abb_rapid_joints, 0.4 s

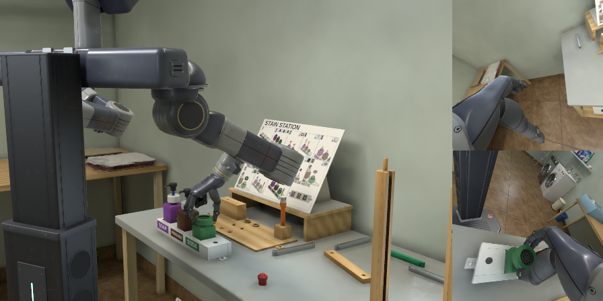R joints 34 62 -87 75 99 -82 -86, 429 -76 101, -1 0 -100, -55 83 0, 48, tips 14 15 124, 24 78 125, 6 78 125, -9 41 58, -21 41 53. L joints 3 81 61 78 -37 -102 -63, 542 458 328, 0 0 -100, -100 0 0, 96, tips 15 12 123, 21 -106 124, 4 -106 125, -13 -107 122, -28 -104 102. Torso joints 640. Base. Camera -867 -786 564, 89 43 -17, 44 -90 0
T_ROB_R: MoveAbsJ [33.8,62.5,-86.6,75.3,99.4,-82.4,-85.7], vmax, fine, tool0;
T_ROB_R: g_MoveTo 48.3;
T_ROB_R: Set_thumb [14.4,14.7,124.3];
T_ROB_R: Set_index [23.7,78.0,125.4];
T_ROB_R: Set_middle [5.9,78.0,125.2];
T_ROB_R: Set_ring [-9.4,40.9,57.5];
T_ROB_R: Set_little [-21.3,40.7,52.6];
T_ROB_L: MoveAbsJ [3.2,80.5,61.1,78.3,-36.6,-101.9,-62.9], vmax, fine, tool0;
T_ROB_L: g_MoveTo 96.0;
T_ROB_L: Set_thumb [15.1,12.0,123.1];
T_ROB_L: Set_index [21.1,-105.7,124.2];
T_ROB_L: Set_middle [4.0,-106.2,125.3];
T_ROB_L: Set_ring [-12.5,-106.9,121.5];
T_ROB_L: Set_little [-28.1,-104.4,102.2];
Set_torso [639.8];
Set_base [0.0,0.0,0.0];

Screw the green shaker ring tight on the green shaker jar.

T_ROB_R: MoveAbsJ [51.6,55.2,-93.2,96.8,75.5,-60.0,-35.5], vmax, fine, tool0;
T_ROB_R: g_MoveTo 33.5;
T_ROB_R: Set_thumb [16.5,41.3,118.9];
T_ROB_R: Set_index [22.8,64.0,123.3];
T_ROB_R: Set_middle [6.4,64.4,122.2];
T_ROB_R: Set_ring [-10.4,41.8,56.7];
T_ROB_R: Set_little [-21.3,41.6,50.7];
T_ROB_L: MoveAbsJ [3.2,80.5,61.1,78.1,-36.6,-101.8,-62.8], vmax, fine, tool0;
